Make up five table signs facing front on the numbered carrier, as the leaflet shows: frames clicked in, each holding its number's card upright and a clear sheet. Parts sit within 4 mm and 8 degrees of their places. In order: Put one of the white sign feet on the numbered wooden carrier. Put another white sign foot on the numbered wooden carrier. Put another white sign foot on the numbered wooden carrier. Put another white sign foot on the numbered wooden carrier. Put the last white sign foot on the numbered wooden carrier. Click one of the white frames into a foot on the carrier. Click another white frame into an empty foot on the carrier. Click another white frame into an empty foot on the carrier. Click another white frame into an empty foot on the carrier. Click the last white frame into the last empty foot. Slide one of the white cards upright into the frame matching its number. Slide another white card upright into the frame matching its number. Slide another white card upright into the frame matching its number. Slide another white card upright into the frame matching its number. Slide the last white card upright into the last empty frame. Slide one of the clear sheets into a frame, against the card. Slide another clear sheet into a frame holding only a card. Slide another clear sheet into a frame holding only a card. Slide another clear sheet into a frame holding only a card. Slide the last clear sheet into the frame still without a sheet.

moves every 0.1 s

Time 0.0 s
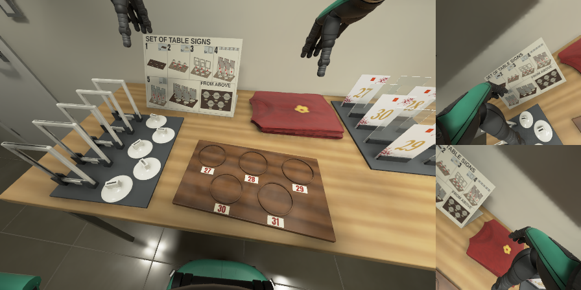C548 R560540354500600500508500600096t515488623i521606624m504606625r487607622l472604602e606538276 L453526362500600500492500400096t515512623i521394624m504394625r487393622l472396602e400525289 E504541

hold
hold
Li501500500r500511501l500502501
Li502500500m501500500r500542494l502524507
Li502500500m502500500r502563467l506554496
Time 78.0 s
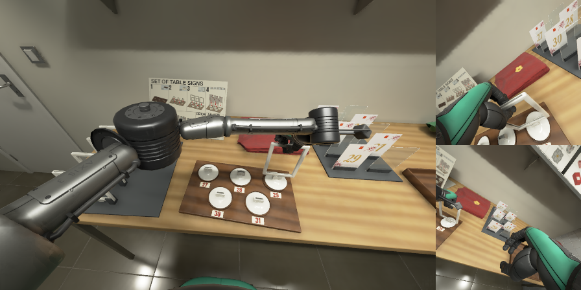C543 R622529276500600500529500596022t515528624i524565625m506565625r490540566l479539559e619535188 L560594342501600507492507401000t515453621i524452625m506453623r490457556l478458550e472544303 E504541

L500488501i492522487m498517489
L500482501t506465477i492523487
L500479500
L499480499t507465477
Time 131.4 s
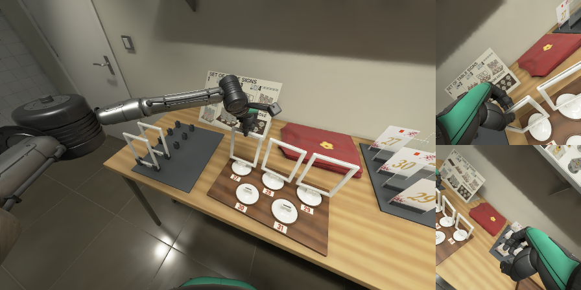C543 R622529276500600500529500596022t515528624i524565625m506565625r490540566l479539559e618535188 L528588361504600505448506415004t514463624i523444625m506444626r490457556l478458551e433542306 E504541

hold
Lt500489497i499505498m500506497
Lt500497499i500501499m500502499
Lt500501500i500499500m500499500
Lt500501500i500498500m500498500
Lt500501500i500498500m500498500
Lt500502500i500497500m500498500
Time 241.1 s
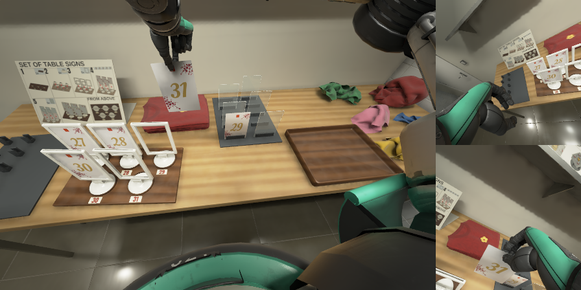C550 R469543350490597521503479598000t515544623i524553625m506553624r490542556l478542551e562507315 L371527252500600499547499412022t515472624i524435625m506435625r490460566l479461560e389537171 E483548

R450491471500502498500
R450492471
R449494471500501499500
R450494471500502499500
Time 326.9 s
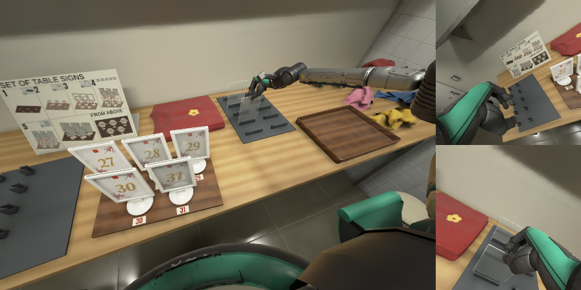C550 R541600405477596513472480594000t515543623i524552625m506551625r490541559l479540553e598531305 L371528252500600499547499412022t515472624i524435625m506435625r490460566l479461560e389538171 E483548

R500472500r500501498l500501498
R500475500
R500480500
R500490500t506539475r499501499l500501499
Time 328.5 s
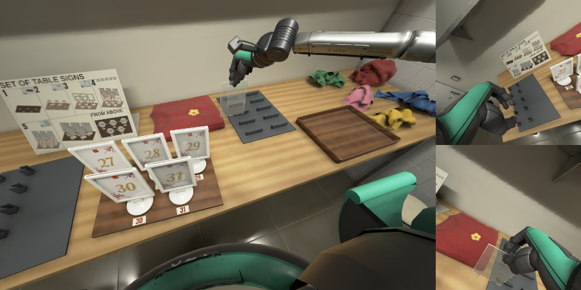C550 R515569378480597516473479594000t516543623i524552625m506551625r490542556l478542551e602520300 L371528252500600499547499412022t515472624i524435625m506435625r490460566l479461560e389538171 E483548

R462473463
R463473463500500499500e484481507
R463473464500500498500m497477484r500501500
R463473464
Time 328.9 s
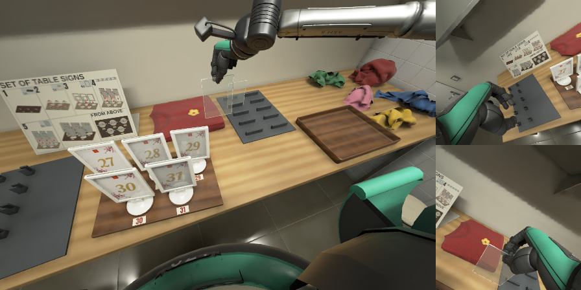C550 R500558364482597517474479594000t516543623i524552625m506551625r490543556l478542551e597513302 L371528252500600499547499412022t515472624i524435625m506435625r490460566l479461560e389538171 E483548

R462474463500501499500
R462475462
R462477461500501499500e469474506
R461480461
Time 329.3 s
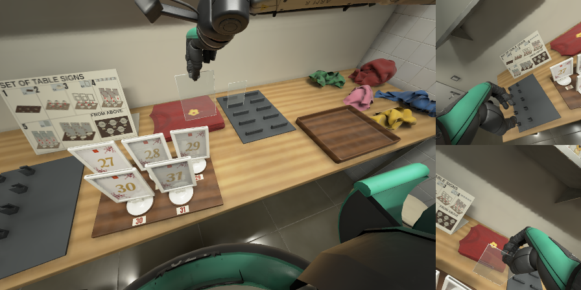C550 R485549349483597518475478594000t516543623i524552625m507551625r490543556l478542551e586504306 L371528252500600499547499412022t515472624i524435625m506435625r490460566l479461560e389538171 E483548

R460482460501501498500
R459485460
R459489460
R459492459500501499500
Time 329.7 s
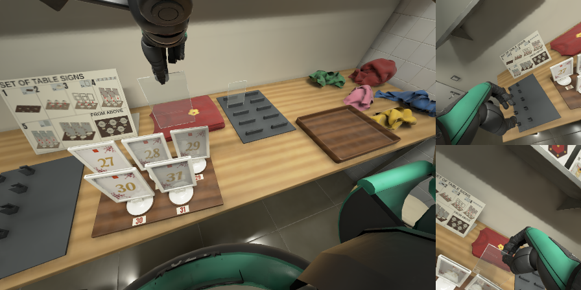C550 R468543333485597519476478594000t516543623i524552625m507551625r490543556l478542551e570495307 L371527252500600499547499412022t515472624i524435625m506435625r490460566l479461560e389538171 E483548

R459494459e449480495
R459495458501501498500
R459495459
R458495458501501498500
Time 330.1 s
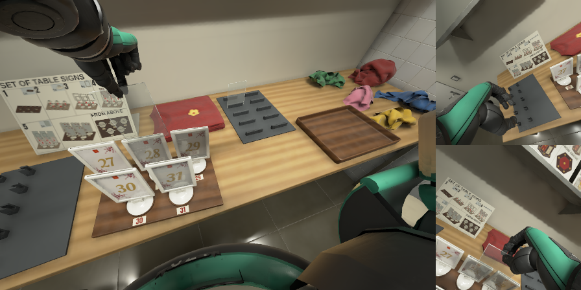C549 R452541316488597520477477595000t516543623i524552625m507551625r490543556l478542551e549488305 L371528252500600499547499412022t515472624i524435625m506435625r490460566l479461560e389538171 E483548

R459495459501501498500
R460496459
R462497462e453507486
R470500470e463511491
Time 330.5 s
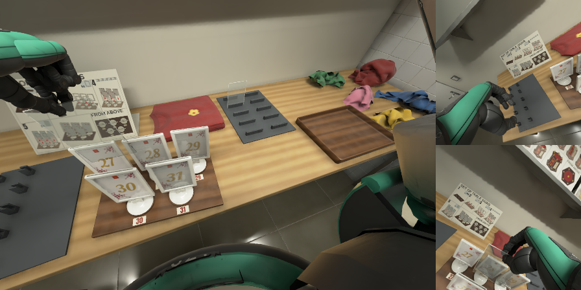C549 R436540300490597522477477595000t516543623i524552625m507551625r490543556l478542551e528486298 L371528252500600499547499412022t515472624i524435625m506435625r490460566l479461560e389538171 E483548

R480504481
R491503491
Rt505538475i494479489m497477483
hold
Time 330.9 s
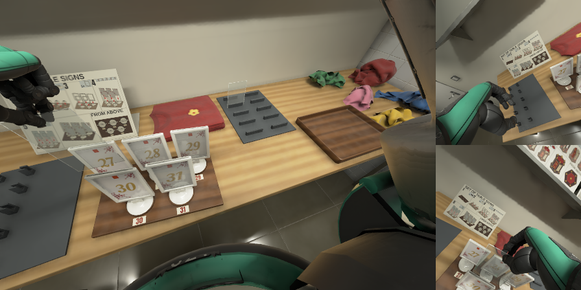C550 R432541297490597522477477595000t516543623i524551625m506551625r490543556l478542551e521489296 L371528252500600499547499412022t515472624i524435625m506435625r490460566l479461560e389538171 E483548

hold
hold
hold
R500500500500501500500
hold
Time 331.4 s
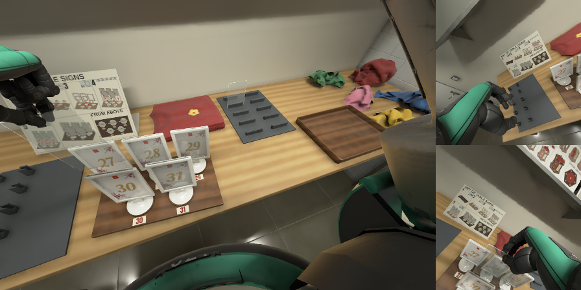C550 R432541297490597522478477595000t516542623i524551625m506551625r490543556l478542551e521489296 L371528252501600499547499412022t515472624i524435625m506435625r490460566l479461560e389538171 E483548

hold
R499507501
R498514502
R498516503
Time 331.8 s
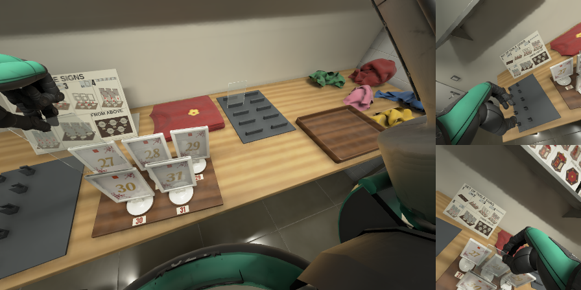C550 R431544297490597522478476595000t516542623i524551625m506551625r490543556l478542551e520489296 L371528252500600499547499412022t515472624i524435625m506435625r490460566l479461560e389538171 E483548

R499512504
R500507502
hold
hold
hold
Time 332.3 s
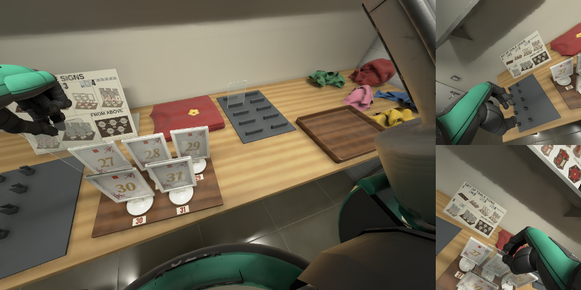C550 R431547298490597522478477595000t516542623i524551625m506551625r490543556l478542551e520491297 L371528252500600499547499412022t515472624i524435625m506435625r490460566l479461560e389538171 E483548

hold
R500500501
R500501502e499504503
R500503502e499508506
R500504502e498510507
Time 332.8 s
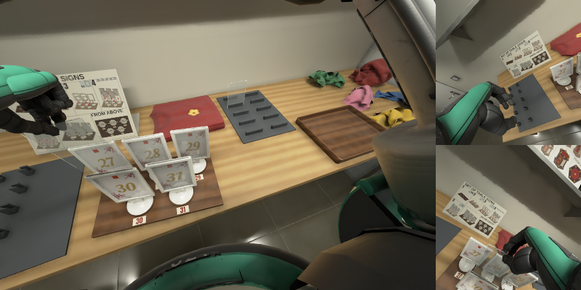C550 R431548298490597522478476595000t516542623i524551625m506551625r490543556l478542551e520492298 L371528252500600499547499412022t515472624i524435625m506435625r490460566l479461560e389538171 E483548

R500505501e498510506
R499504501
R500504501
R500502501
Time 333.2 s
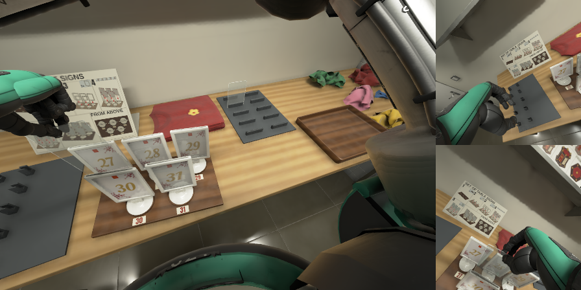C550 R431549299490597522478477595000t516542623i524551625m506551625r490543556l478542551e519495299 L371528252501600499547499412022t515472624i524435625m506435625r490460566l479461560e389538171 E483548

hold
R500500500
hold
hold
R497500510494500499500
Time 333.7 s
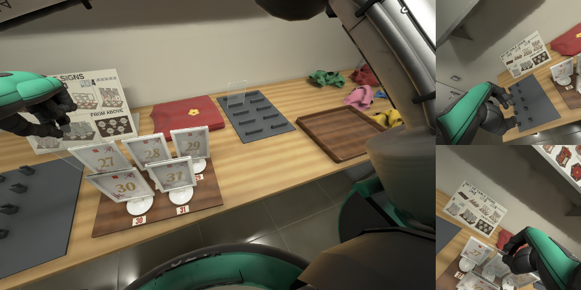C550 R431550299490597521478477595000t516542623i524551625m506551625r490543556l478542551e519495299 L371528252501600499547499412022t515472624i524435625m506435625r490460566l479461560e389538171 E483548

R494500520488501498500
R493500527485501498500
R494501525486500498500
R497501517491500499500
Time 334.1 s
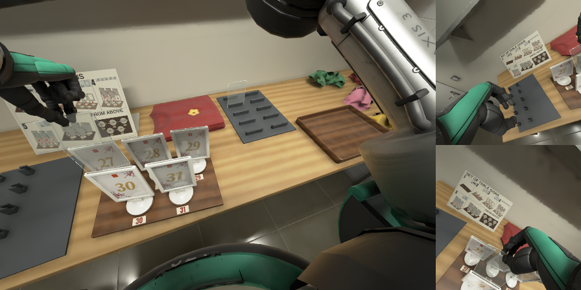C550 R429550308493600502478497598000t516542623i524551625m506551625r490543556l478542551e521499303 L371528252500600499547499412022t515472624i524435625m506435625r490460566l479461560e389538171 E483548

hold
R500501499500500500500
R500503498
R500505499
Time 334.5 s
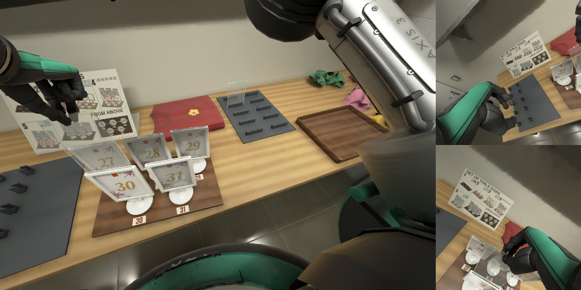C549 R428551308493600501478498598000t516542623i524551625m506551625r490543556l478542551e521501304 L371527252500600499547499412022t515472624i524435625m506435625r490460566l479461560e389538171 E483548

R501505498501500500500
R503503489506500501500
R504501479511500502500
R505500472515499503500
